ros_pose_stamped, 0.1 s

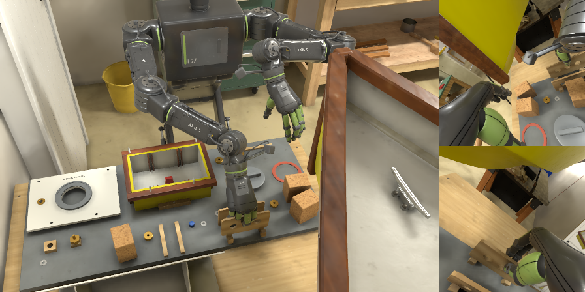R 692 -10 109, 1 0 -100, 100 3 1, 0, tips 15 39 124, 24 54 125, 6 53 126, -10 42 56, -22 42 51. L 495 138 252, 1 0 -100, -95 -32 -1, 96, tips 15 12 123, 21 -106 124, 4 -106 125, -13 -107 122, -28 -104 102. Base. Camera 1369 -256 1095, -69 17 -70, 23 97 1
right_pose: {position: {x: 0.6917, y: -0.0096, z: 0.1090}, orientation: {x: 0.697, y: 0.718, z: 0.002, w: 0.004}}
right_gripper: {position: 0.0000}
right_thumb: {thumb_x: 0.0148, thumb_y: 0.0394, thumb_z: 0.1237}
right_index: {index_x: 0.0240, index_y: 0.0537, index_z: 0.1250}
right_middle: {middle_x: 0.0060, middle_y: 0.0534, middle_z: 0.1256}
right_ring: {ring_x: -0.0104, ring_y: 0.0423, ring_z: 0.0562}
right_little: {little_x: -0.0221, little_y: 0.0421, little_z: 0.0509}
left_pose: {position: {x: 0.4952, y: 0.1385, z: 0.2521}, orientation: {x: -0.814, y: 0.581, z: -0.006, w: 0.002}}
left_gripper: {position: 0.0960}
left_thumb: {thumb_x: 0.0151, thumb_y: 0.0120, thumb_z: 0.1231}
left_index: {index_x: 0.0211, index_y: -0.1056, index_z: 0.1242}
left_middle: {middle_x: 0.0040, middle_y: -0.1062, middle_z: 0.1253}
left_ring: {ring_x: -0.0125, ring_y: -0.1069, ring_z: 0.1215}
left_little: {little_x: -0.0281, little_y: -0.1044, little_z: 0.1022}
base: {forward: 0.0000, left: 0.0000, turn_left: 0.000}

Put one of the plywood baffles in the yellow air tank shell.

right_pose: {position: {x: 0.6811, y: -0.0283, z: 0.1459}, orientation: {x: 0.655, y: 0.756, z: 0.002, w: -0.001}}
right_thumb: {thumb_x: 0.0220, thumb_y: 0.0832, thumb_z: 0.0944}
right_index: {index_x: 0.0181, index_y: 0.0314, index_z: 0.1127}
right_middle: {middle_x: 0.0040, middle_y: 0.0294, middle_z: 0.1098}
right_ring: {ring_x: -0.0106, ring_y: 0.0425, ring_z: 0.0561}
right_little: {little_x: -0.0217, little_y: 0.0421, little_z: 0.0507}
left_pose: {position: {x: 0.4946, y: 0.1383, z: 0.2524}, orientation: {x: -0.814, y: 0.581, z: -0.005, w: 0.003}}
base: {forward: -0.0001, left: 0.0000, turn_left: 0.000}
